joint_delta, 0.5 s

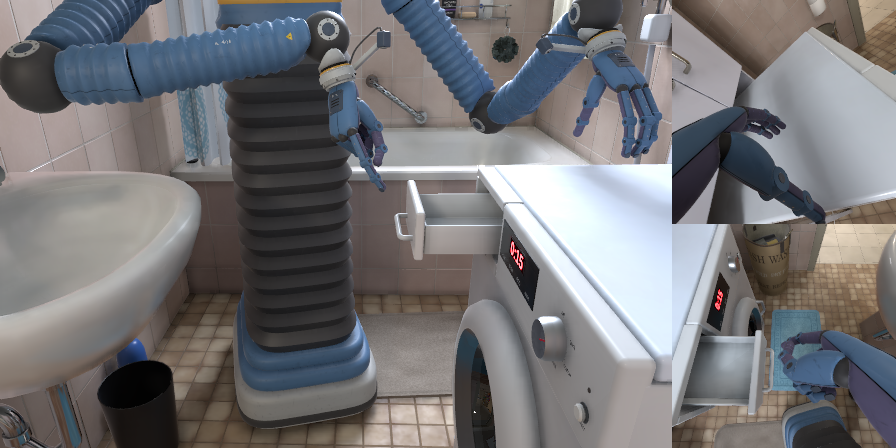R joints 61 27 -83 122 43 -85 145, 520 131 888, -7 67 -74, 68 -51 -52, 0, tips 35 90 107, 30 119 142, 5 31 68, -9 29 61. L joints 7 36 12 118 37 -89 7, 603 508 910, 0 0 -100, -100 0 0, 116, tips 15 27 139, 23 -111 142, 6 -111 142, -11 -111 137. Torso joints 438. Camera 1362 -134 1135, -90 18 -40, 20 98 -2

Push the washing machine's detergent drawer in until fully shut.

R524487440505518517631500t501500501i500500500m500499501r500500500
